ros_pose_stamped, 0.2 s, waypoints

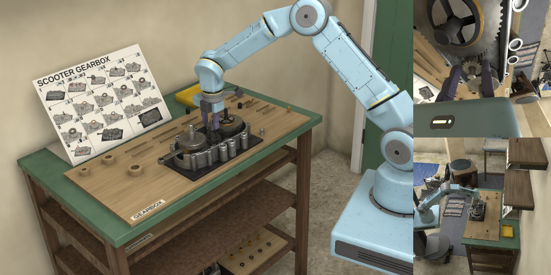R 631 4 111, 0 1 -100, -96 27 0, 40. Camera -102 1148 847, 48 -72 -50, -85 -52 -8
pose: {position: {x: 0.6313, y: 0.0043, z: 0.1109}, orientation: {x: -0.603, y: 0.797, z: 0.004, w: 0.004}}
gripper: {position: 0.0401}

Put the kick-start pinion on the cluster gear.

pose: {position: {x: 0.6298, y: 0.0038, z: 0.1240}, orientation: {x: -0.603, y: 0.798, z: -0.001, w: 0.001}}
gripper: {position: 0.0393}
